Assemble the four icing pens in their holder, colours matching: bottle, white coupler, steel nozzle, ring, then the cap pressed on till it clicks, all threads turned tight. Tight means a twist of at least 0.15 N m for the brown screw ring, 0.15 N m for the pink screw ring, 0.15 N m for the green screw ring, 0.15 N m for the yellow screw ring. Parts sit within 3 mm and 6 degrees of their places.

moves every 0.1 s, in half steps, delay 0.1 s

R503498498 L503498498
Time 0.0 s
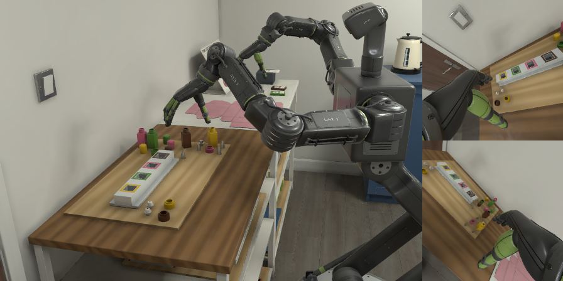C521 R533594673500600501400500503096t515488623i521606624m504606625r487607622l472604602e616562718 L478603568501600500600499498096t515512623i521394624m504394625r487393622l472396602e540592512

B500500498
B501499492
B503499483
B504498474
B506498466
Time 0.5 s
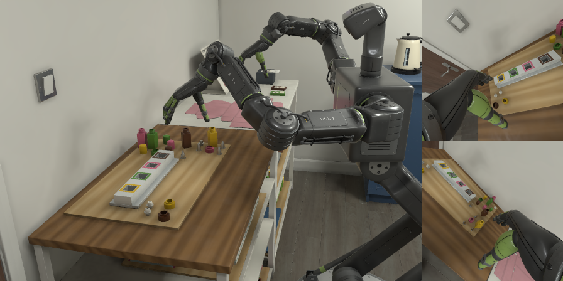C521 R535594676500600501400500506096t515488623i521606624m504606625r487607622l472604602e619562719 L477603573501600500600499494096t515512623i521394624m504394625r487393622l472396602e538592514

B507497458
L502498499 B508496451
B509495444
B510495438
B510495433
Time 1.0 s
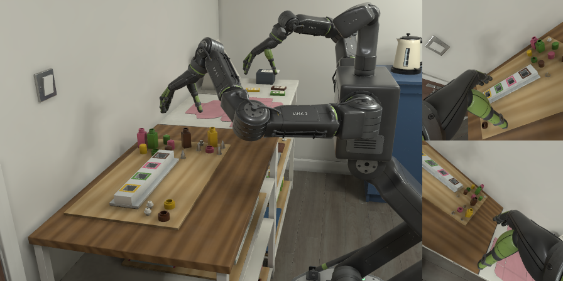C521 R547595694500600501403500524096t515488623i521606624m504606625r487607622l472604602e636562721 L471603602501600500597499477096t515512623i521394624m504394625r487393622l472396602e523592532

B511495429
B512494424
R501496497 B512494421
B512493420
B513493417
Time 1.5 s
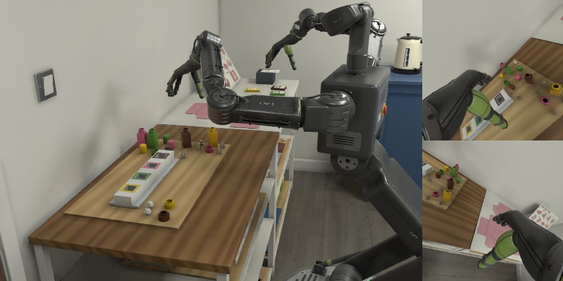C521 R572594716500600500413500550096t515488623i521606624m504606625r487607622l472604602e665562717 L474603649501600499587499451096t515512623i521394624m504394625r487393622l472396602e505592566

B513493416
B513494418
B513494420
B512494421
B512494424
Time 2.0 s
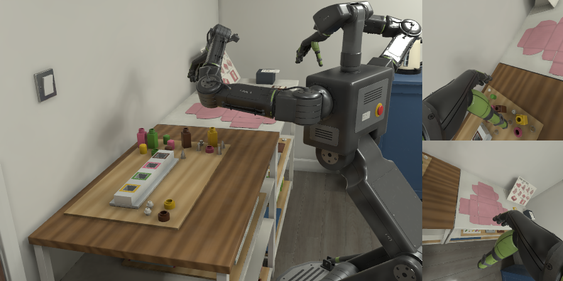C521 R606594731500600500433500574096t515488623i521606624m504606625r487607622l472604602e694562704 L493603697500600499568499426096t515512623i521394624m504394625r487393622l472396602e496592609

B511494429
B511495433
B509495439
B509496445
B508496452
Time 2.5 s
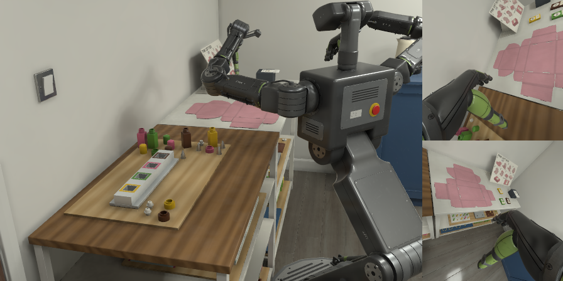C521 R637594735500600500454500589096t515488623i521606624m504606625r487607622l472604602e716562686 L518603731500600499547499412096t515512623i521394624m504394625r487393622l472396602e500592646

B506497459
B505498467
B504499476
B503499484
B501499492
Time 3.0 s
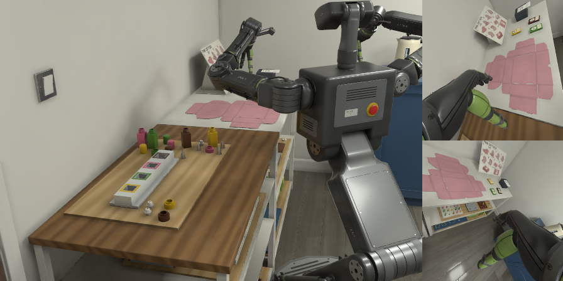C521 R652594734500600500466500594096t515488623i521606624m504606625r487607622l472604602e725562674 L534603745500600499535499406096t515512623i521394624m504394625r487393622l472396602e505592666

hold
hold
hold
hold
hold
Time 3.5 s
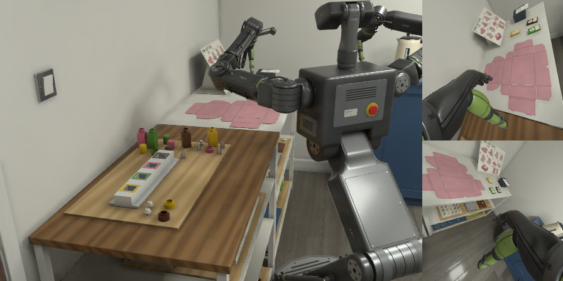C521 R653594733500600500466500594096t515488623i521606624m504606625r487607622l472604602e726562672 L535603746500600499534499406096t515512623i521394624m504394625r487393622l472396602e506592668

hold
Li501500500r500513502l500503502
Li502500500m501500500r500546492l502524507
Li502500500m502500500r502561468l506556494
Lr503549450l507561465
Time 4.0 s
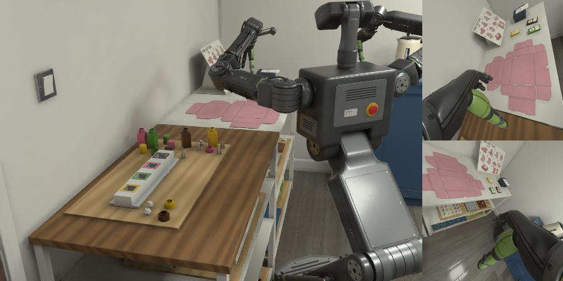C521 R653594733500600500466500594096t515488623i521606624m504606625r487607622l472604602e726562672 L535603746500600499534499406096t515512623i522395624m505394625r487426620l473411608e506592668

Lr502521455l504538454
Lr501504475l502510465
Ll500500488
L498498497t500498501i501503501m500502500r500500497l501499495
L490500485t500488501i501515501m500512500
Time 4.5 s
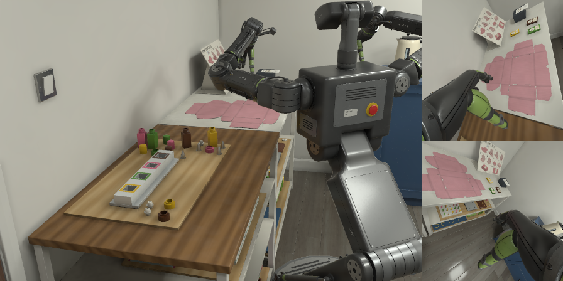C521 R653594733500600500466500594096t515488623i521606624m504606625r487607622l472604602e726562672 L535603746500600499534499406096t515512623i523395624m506394625r490460567l478462562e506592668

L482502469
L468516449t500487501i500511500m500512500
L456530431500502500500t500488500i500510500m500512500
L448544419500504500500t500487500i500512500m500512500
L446552413t500489500i500511500m500512500
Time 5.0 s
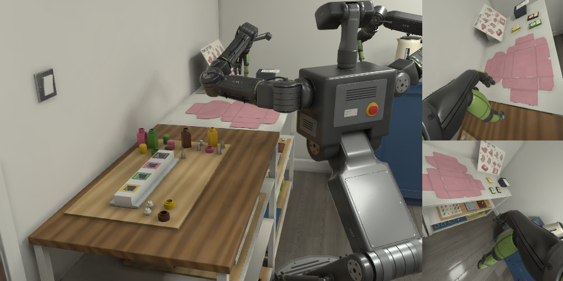C521 R653594733500600500466500594096t515488623i521606624m504606625r487607622l472604602e726562672 L528608734500600500533500406066t515494625i524414626m506412625r490460566l479461560e498596660

L445556412500504500500t500498500i499500500m500501500l500500499
L444556410t501484498i499506499m500508498r500500498l500500498
L443558408499504498500t500497500i500502500m500504500r500499500l500500499e451524377
L443560408499504498500t499500500i500501500m500502500r500500501
L444560410500504500500t499504500i501500500m500500501r500500501l500500501
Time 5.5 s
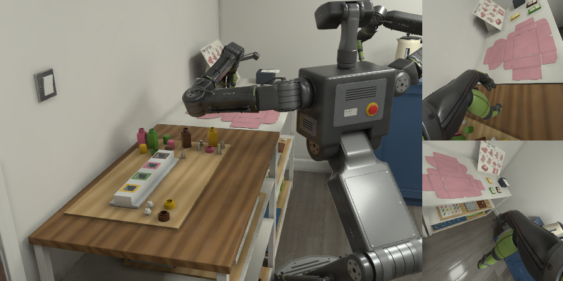C521 R653594733500600500466500594096t515488623i521606624m504606625r487607622l472604602e726562672 L513624710500600500530500405042t516481624i523423625m506423625r490460565l479461559e483607632

L445558412500504500500t500501500
L449556417500504500500i500501500
L453554423
L463546438499502498500
L474534457
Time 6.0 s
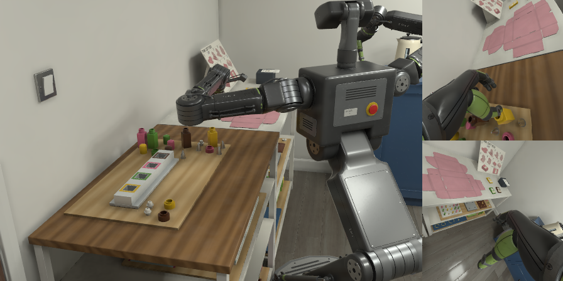C521 R653594733500600500466500594096t515488623i521606624m504606625r487607622l472604602e726562673 L499640688500600500527500404045t515483624i524423625m506423625r490460566l478461560e479603596

L484524477
L492516488
L498508497
hold
L500500500
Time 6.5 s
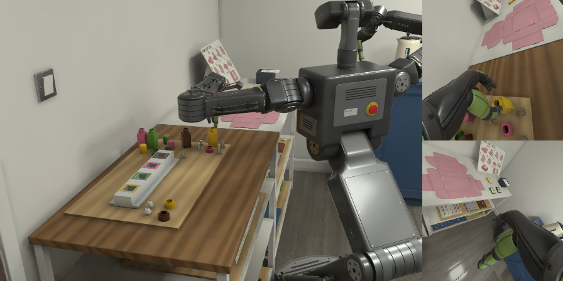C521 R653594733501600500466500594096t515488623i521606624m504606625r487607622l472604602e726562673 L497645683501600500527500404045t515483624i524423625m506423625r490460566l478461560e481597586

hold
hold
hold
hold
L501498502
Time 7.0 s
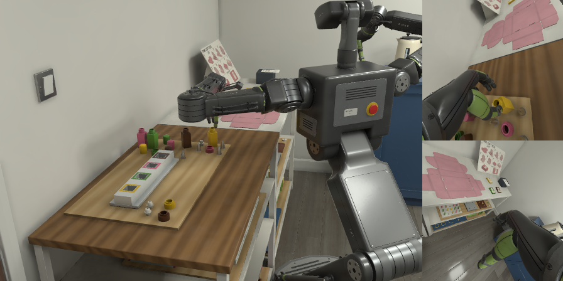C521 R653594733501600500466500594096t515488623i521606624m504606625r487607622l472604602e726562673 L496645683501600500527500404045t515483624i524423625m506423625r490460566l478461560e481597586

hold
hold
L497504488
L494514477500498500500
L494526480500496500500
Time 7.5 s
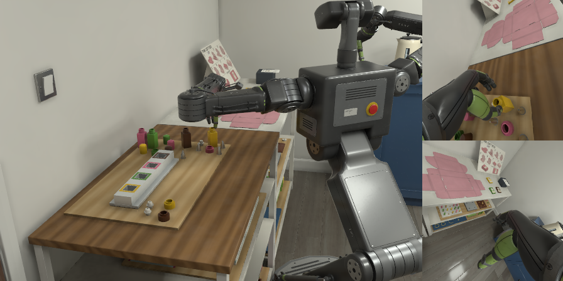C521 R653594733501600500466500594096t515488623i521606624m504606625r487607622l472604602e726562673 L496646682500600500527500404045t515483624i524423625m506423625r490460566l478461560e481597585

L497534492
L500532500
L501526502
L500514500
L500504500
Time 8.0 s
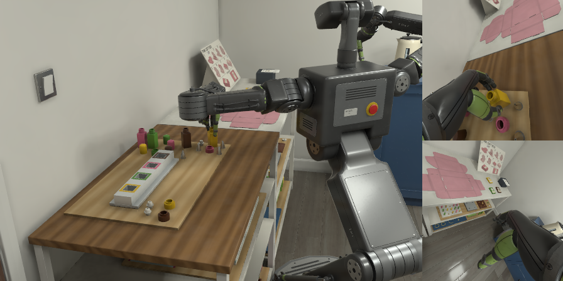C521 R653594733501600500466500594096t515488623i521606624m504606625r487607622l472604602e726562673 L495654680501600500528500404045t515483624i524423625m506423625r490460566l478461560e482596583

hold
hold
Lt500495500i500505500m500505500
hold
L502500499i500505500m500505500
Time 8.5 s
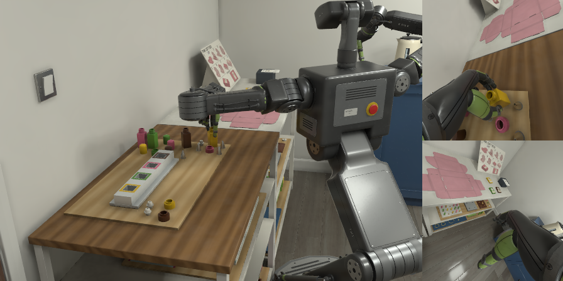C521 R653594733501600500466500594096t515488623i521606624m504606625r487607622l472604602e726562673 L495654680501600500528500404040t515481624i524426625m506425625r490460566l478461560e482596583

Lt500496500i500505500m501505500
Lt500496500i500505500m501505500
L500498500i500505500m500505500
Lt500499500i500501500m500501500
Lt500492499i500503499m500503499r500500499l501500499
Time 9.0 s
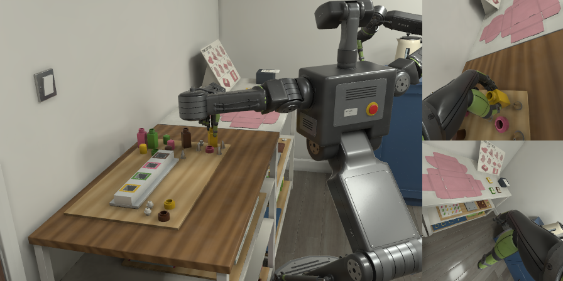C521 R653594733501600500466500594096t515488623i521606624m504606625r487607622l472604602e726562673 L496654680501600500528500404031t515478625i524432626m506431626r490460566l478461560e482596583

Lt501485496i499506498m500505497r500500497l501500497
Lt501482495i499508498m499508497
L500486500r500500497l501500497
L499466498t501483496i499510498m499509497r500500497l501499497
L493448490501498502500
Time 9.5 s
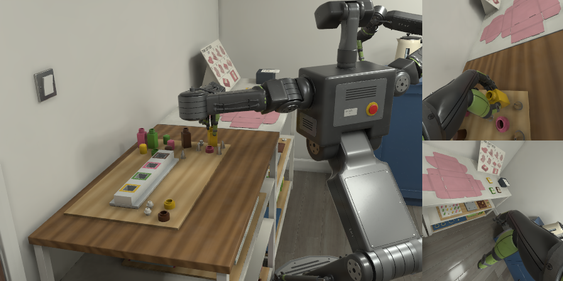C521 R653594733501600500466500594096t515488623i521606624m504606625r487607622l472604602e726562673 L495652680501600500528500404028t515475624i524432625m506431625r490460563l479461556e482595583

L485440474501494502500m500509497r500500497l500500498e512480468
L473444456500492500500r500500497l500500498e523466448
L461458439499488498500e534452436
L452470426500484500500r500499497l500499498e547444423
L449482417500482500500
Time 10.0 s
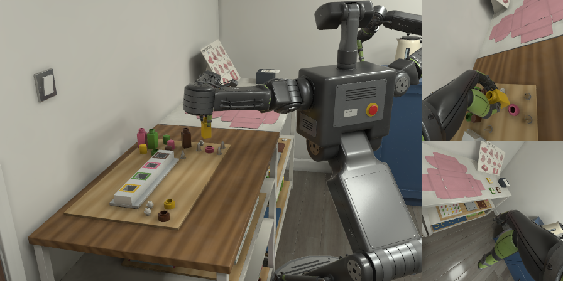C521 R653594733501600500466500594096t515488623i521606624m504606625r487607622l472604602e726562672 L488639669500600500536500407028t515476624i524433626m506432625r490460559l479460553e487587572

L444490413500478500500
L441496409497476499500
L440498408497474499500t502483496r500499499l500499499
L439500409500472500500
L437502407500470500500
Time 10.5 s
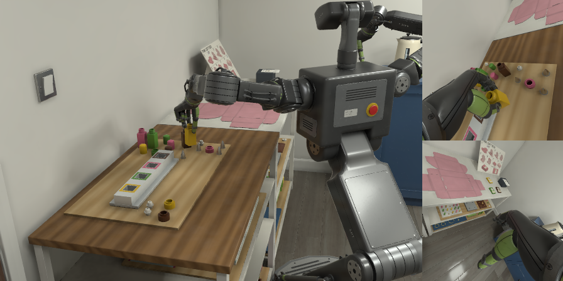C521 R653594733501600501466500594096t515488623i521606624m504606625r487607622l472604602e726562672 L473638644500600500555500417028t515476624i524433626m506432625r490459557l478459551e503574553

L439502406498470501500r499498499l500499500
L438500404498468501500e546494469
L439500409500468500500
L437502407500470500500
L437502407497470499500
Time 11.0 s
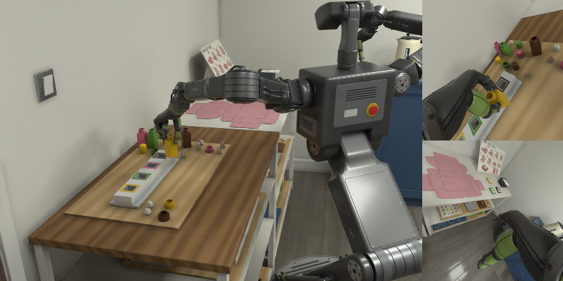C521 R653594733500600501466500594096t515488623i521606624m504606625r487607622l472604602e726562672 L456638618500600501577500436028t515476624i524433626m506432625r490457556l478458551e517571544

L437500407497470499500
L439496409498472501500
L441496409498474501500
L442496411500476500500
L444498417500480500500
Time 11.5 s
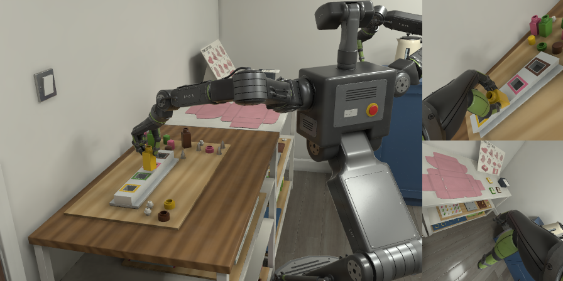C521 R653594733500600501466500594096t515488623i521606624m504606625r487607622l472604602e726562672 L440638592500600500591500458028t515476624i524433626m506432625r490457556l478458551e522571541

L447500422498484501500
L456500435498486501500
L468500452498490501500
L480504470498494501500
L491508487
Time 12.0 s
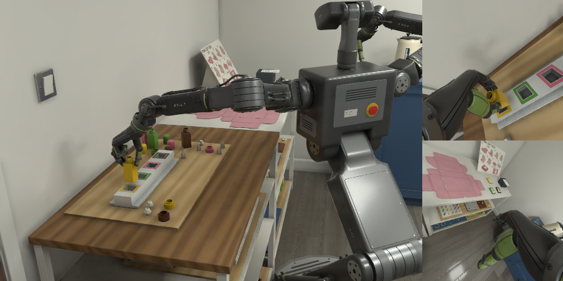C521 R653594733501600501466500594096t515488623i521606624m504606625r487607622l472604602e726562673 L428639574500600500596500470028t515476624i524433626m506432625r490457556l478458551e520576540

L496508498
L499508503
L501506502
L501504502
L501502502
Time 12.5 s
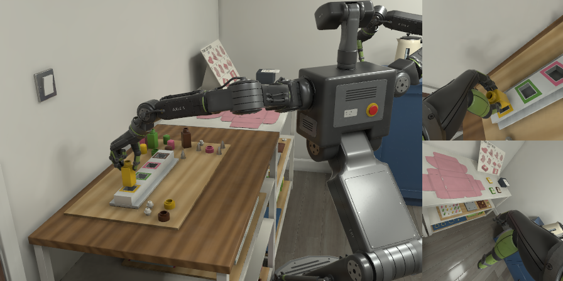C521 R653594733501600501466500594096t515488623i521606624m504606625r487607622l472604602e726562673 L427642573500600500596500471028t515476624i524433626m506432625r490457556l478458551e519578540

hold
L502498503
hold
hold
hold
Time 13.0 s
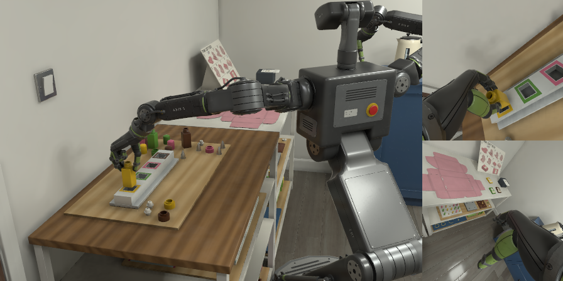C521 R653594733501600501466500594096t515488623i521606624m504606625r487607622l472604602e726562673 L427643573500600500596500471028t515476624i524433626m506432625r490457556l478458551e519578540

hold
hold
L501496504
hold
hold
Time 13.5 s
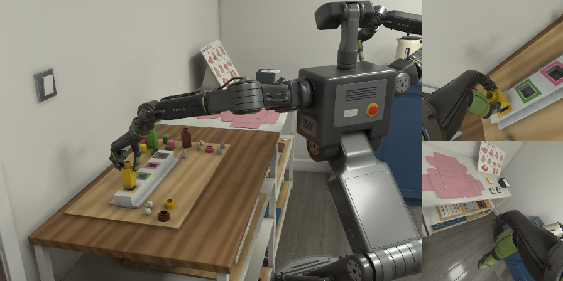C521 R653594733501600501466500594096t515488623i521606624m504606625r487607622l472604602e726562673 L427642573500600500596500471028t515476624i524433626m506432625r490457556l478458551e519578540

hold
L502498499500498500500
L502498496502496499500
L503498493m500507498
L502496492503498501500
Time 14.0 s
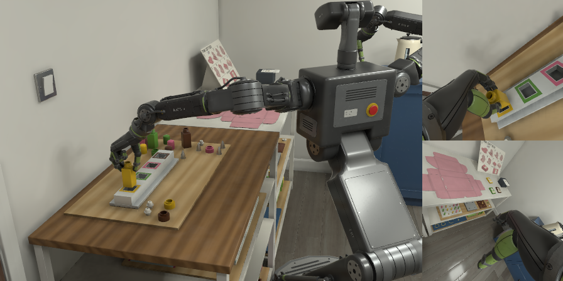C521 R653594733501600501466500594096t515488623i521606624m504606625r487607622l472604602e726562673 L428643572500600501596500473028t515476624i524433626m506432625r490457556l478458551e519578540

L502496492503498501500
L503498493
L503498493500496500500
L501498494
L501500497
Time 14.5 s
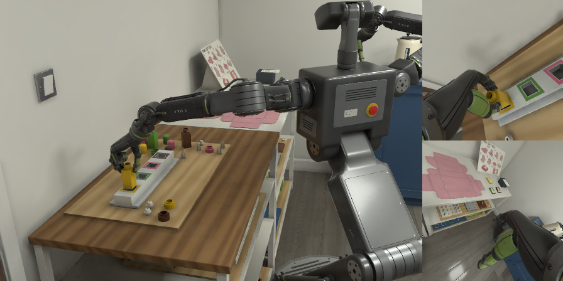C521 R653594733501600501466500594096t515488623i521606624m504606625r487607622l472604602e726562673 L428642570500600502597500475028t515476624i524432626m507432625r490457556l478458551e521578539

L501504502
L502510503
L502516503
L501522502
L499524503
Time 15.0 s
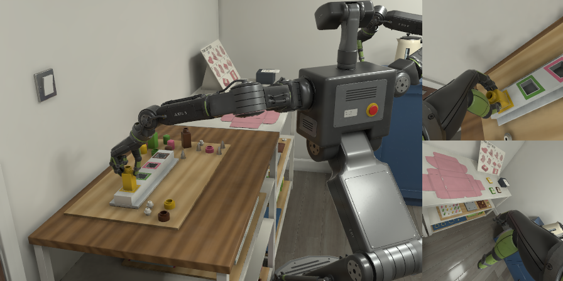C521 R653594733501600501466500594096t515488623i521606624m504606625r487607622l472604602e726562673 L428646569500600502597500475028t515476624i524432626m507432625r490457556l478458551e521579539

L499520503
L502516503
L502508503
hold
L501498502
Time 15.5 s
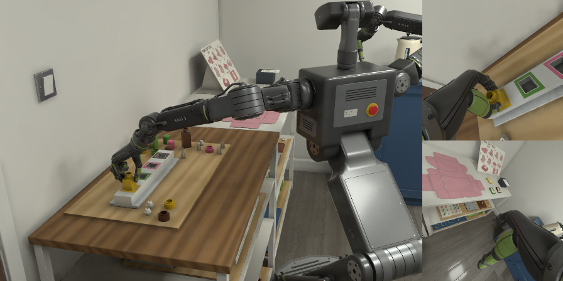C521 R653594733501600501466500594096t515488623i521606624m504606625r487607622l472604602e726562673 L428651569500600502597500475028t515476624i524432626m507432625r490457556l478458551e519581539

L501498502
hold
hold
Lt501491498i499505499m500504499
L501496502t499500500i500501500m500501500
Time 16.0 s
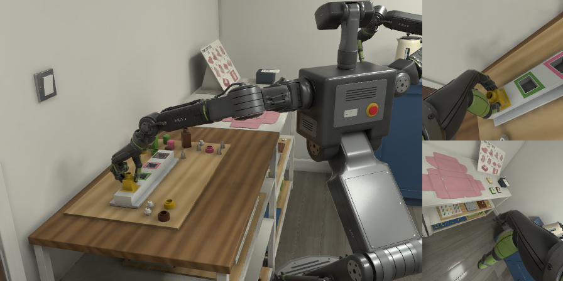C521 R653594733501600501466500594096t515488623i521606624m504606625r487607622l472604602e726562673 L428651569500600502597500475028t515476624i524432626m507432625r490457556l478458551e519581539

L501494502t500502500i500498500m500498500
L499490503t500504500i500496500m500496500
L502474506t500507500i500490500m500491500r500501502l500501501
L502456511i500492500m500493500r501503503l501502505
L504448534500508500500t500503500i500495500r500501505l500501503
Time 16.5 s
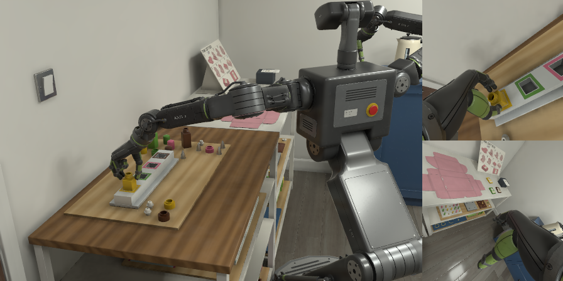C521 R653594733501600501466500594096t515488623i521606624m504606625r487607622l472604602e726562673 L428647570500600502597500475042t515482624i524425626m507425626r490458557l478458551e520580539

L504452560500518500500r500501503l501502505
L504466584500526500500i500501500r500499505l501501504
L504478596500532500500r500501505
L505488608500540500500
L506494612500546500500r500500502l500500502
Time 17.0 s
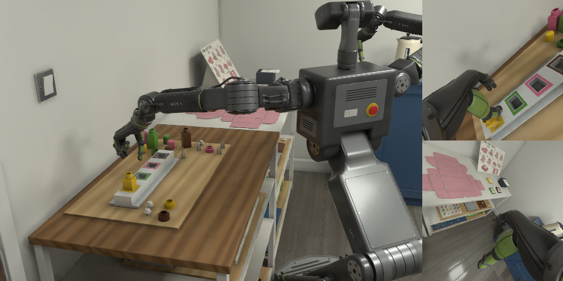C521 R653594733501600501466500594096t515488623i521606624m504606625r487607622l472604602e726562673 L429638589501600502589500455046t515484624i524423626m507423626r490459564l479461558e516578542

L506498619500552500500r500500501
L505500622500558500500r500500501
L505502622499560503500
L506502624499562503500
L507500621500562500500
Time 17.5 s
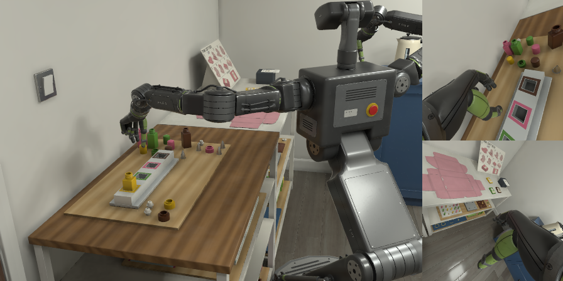C521 R653594733501600501466500594096t515488623i521606624m504606625r487607622l472604602e726562672 L430638621501600501555500416045t515484624i524423626m507423626r490460566l479461560e501586552

L507500621500562500500
L508502623499560503500
L507502621499556503500
L507502618501552502500
L508504615501548502500
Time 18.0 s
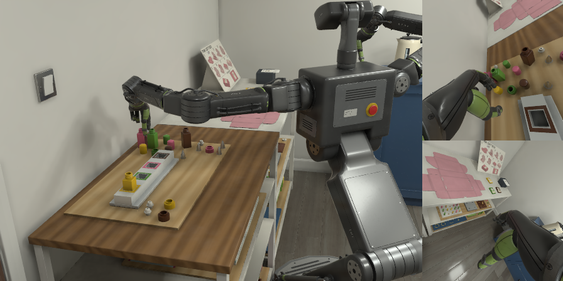C521 R653594733501600501466500594096t515488623i521606624m504606625r487607622l472604602e726562672 L431639654501600500502500400045t515484624i524423626m507423626r490460566l479461560e484595577

L508506605499540503500
L507506596498532501500
L506506573500522500500
L505508550501514502500
L502506525501508502500
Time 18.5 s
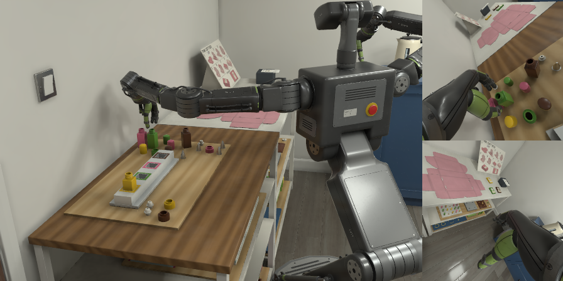C521 R653594733501600500466500594096t515488623i521606624m504606625r487607622l472604602e726562672 L432642679501600500471500404045t515484624i524423626m507423626r490460566l479461560e478600607

L501504509
L500502500
hold
hold
L502498499
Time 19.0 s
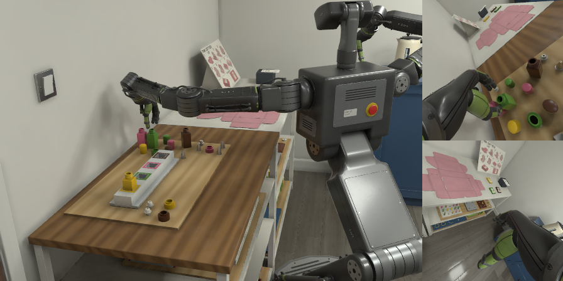C521 R653594733501600500466500594096t515488623i521606624m504606625r487607622l472604602e726562672 L432643681500600500469500405045t515484624i524423626m507423626r490460566l479461560e478601612

hold
hold
hold
hold
L503498498
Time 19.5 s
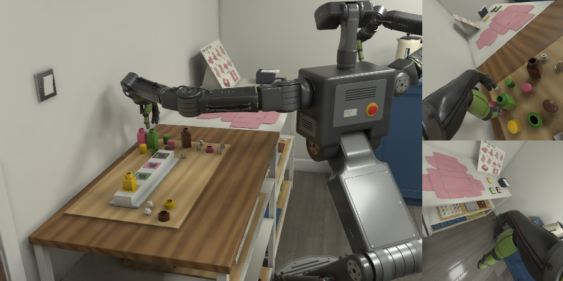C521 R653594733501600500466500594096t515488623i521606624m504606625r487607622l472604602e726562672 L432643681500600500469500405045t515484624i524423626m507423626r490460566l479461560e478601612

L502498496
hold
hold
hold
L504512495
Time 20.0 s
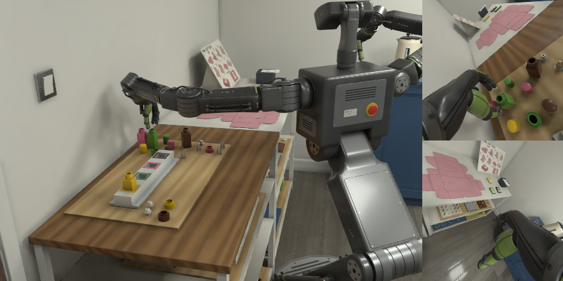C521 R653594733501600500466500594096t515488623i521606624m504606625r487607622l472604602e726562672 L432643680500600500469500405045t515484624i524423626m507423626r490460566l479461560e478601612

L504528492
L503536493
L501534497
L502532499
L503524501
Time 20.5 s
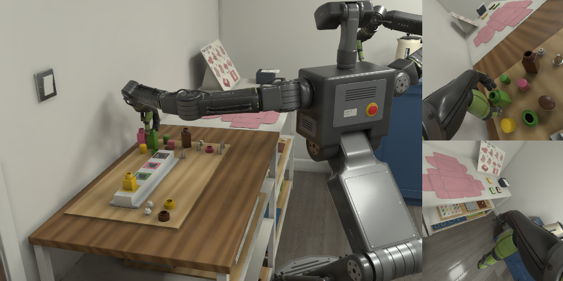C521 R653594733501600500466500594096t515488623i521606624m504606625r487607622l472604602e726562672 L433651679500600500469500405045t515484624i524423626m507423626r490460566l479461560e478603610

L502514499
hold
hold
hold
Lt500495500i500506500m500505500
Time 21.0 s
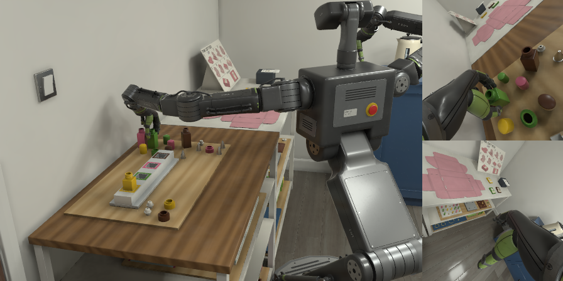C521 R653594733501600500466500594096t515488623i521606624m504606625r487607622l472604602e726562672 L433654679500600500469500405045t515484624i524423626m507423626r490460566l479461560e478604610

hold
L501498502t500495500i500507500m500506500
Lt500496500i500507500m500506500
Lt500496500i500507500m500506500
Lt500499500i500502500m500506500
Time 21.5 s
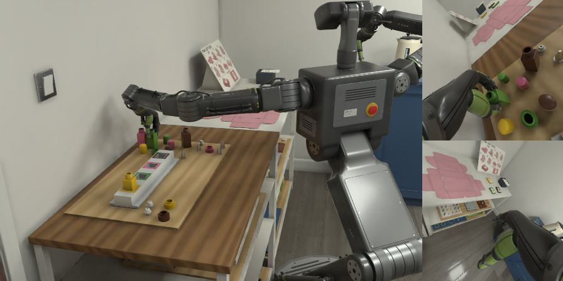C521 R653594733501600500466500594096t515488623i521606624m504606625r487607622l472604602e726562672 L433654680500600500469500405032t515478625i524432626m507430626r490460566l479461560e478604610

Li499503499m500501500
Lt501491498i499506498m499503498r500500499l500500499
Lt501484497i499509498m499505498r500500497l501500497
Lt502480495i499510497m499507497
L502484499r500500497e499490498
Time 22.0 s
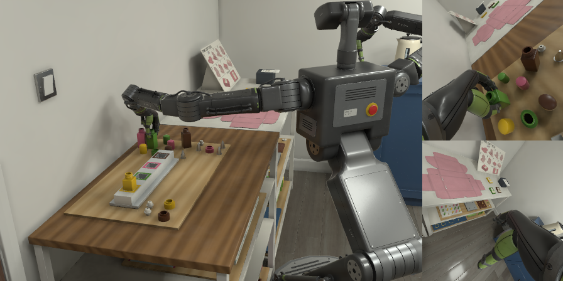C521 R653594733501600500466500594096t515488623i521606624m504606625r487607622l472604602e726562672 L433655680500600500469500405029t514477624i524434626m506433625r490460564l479461558e478604610

L503462498i499511497m500508497r500500497l501500498e496482498
L503442491l500500498e496478491
L502434477r500500497l500500498
L503436457i498511497r500500497l500500498
L504446435
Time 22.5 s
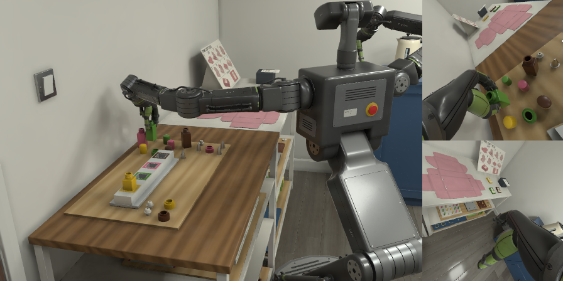C521 R653594733501600500466500594096t515488623i521606624m504606625r487607622l472604602e726562672 L433643676500600500469500405028t515477624i525434626m506433625r490460560l479461555e478600608

L503458416r500499497l500499498
L503472404500498500500
L503484397
L503492390r499499499l500499499
L505498386500498500500
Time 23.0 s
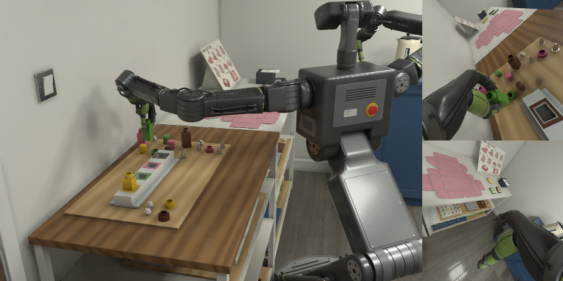C521 R653594733501600500466500594096t515488623i521606624m504606625r487607622l472604602e726562672 L433635652500600500470500405028t515477624i524434626m506433625r490459557l479460552e480597588

L505502386
L504502384499498498500r500498499l500499499e531492431
L504500384499498498500e531500438
L503498387e531498445
L503498390e534490453
